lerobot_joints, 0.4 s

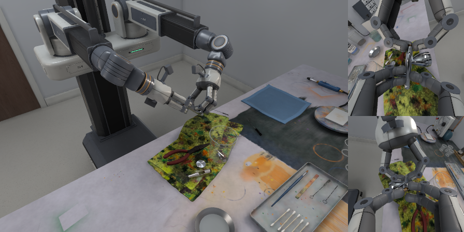R joints 0 90 173 47 -77 -8, 702 2 128, 24 71 -66, 96 -7 27, 2, tips 0 -11 129, 12 11 131, -12 5 129. L joints 4 86 171 52 -72 -22, 718 34 101, 32 -73 -60, -91 -6 -42, 5, tips 0 15 130, 12 -7 131, -12 -7 131. Torso joints 596. Camera 1149 -351 543, -65 44 -62, 59 81 -3
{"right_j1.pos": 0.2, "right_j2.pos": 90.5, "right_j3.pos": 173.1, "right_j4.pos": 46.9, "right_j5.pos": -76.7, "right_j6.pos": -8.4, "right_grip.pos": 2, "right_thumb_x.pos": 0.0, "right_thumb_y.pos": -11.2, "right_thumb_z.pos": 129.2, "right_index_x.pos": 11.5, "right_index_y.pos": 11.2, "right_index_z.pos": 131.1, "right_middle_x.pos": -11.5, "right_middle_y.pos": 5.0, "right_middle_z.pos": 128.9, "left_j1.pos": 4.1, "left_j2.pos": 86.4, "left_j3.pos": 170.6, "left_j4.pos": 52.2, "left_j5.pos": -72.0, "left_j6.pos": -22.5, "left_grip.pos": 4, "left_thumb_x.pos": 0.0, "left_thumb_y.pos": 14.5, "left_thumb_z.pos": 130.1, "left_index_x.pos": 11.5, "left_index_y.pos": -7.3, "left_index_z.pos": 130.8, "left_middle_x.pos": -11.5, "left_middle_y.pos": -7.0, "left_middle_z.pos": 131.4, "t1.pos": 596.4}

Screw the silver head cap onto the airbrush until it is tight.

{"right_j1.pos": 0.0, "right_j2.pos": 90.3, "right_j3.pos": 165.7, "right_j4.pos": 47.5, "right_j5.pos": -75.8, "right_j6.pos": 34.6, "right_grip.pos": 0, "right_thumb_x.pos": 0.0, "right_thumb_y.pos": -5.1, "right_thumb_z.pos": 125.2, "right_index_x.pos": 11.5, "right_index_y.pos": 3.2, "right_index_z.pos": 127.3, "right_middle_x.pos": -11.5, "right_middle_y.pos": 2.7, "right_middle_z.pos": 127.9, "left_j1.pos": 4.1, "left_j2.pos": 86.4, "left_j3.pos": 170.6, "left_j4.pos": 52.2, "left_j5.pos": -72.0, "left_j6.pos": -22.4, "left_grip.pos": 0, "left_thumb_x.pos": 0.0, "left_thumb_y.pos": -3.9, "left_thumb_z.pos": 117.5, "left_index_x.pos": 11.5, "left_index_y.pos": 9.2, "left_index_z.pos": 119.1, "left_middle_x.pos": -11.5, "left_middle_y.pos": 10.9, "left_middle_z.pos": 117.7, "t1.pos": 596.4}
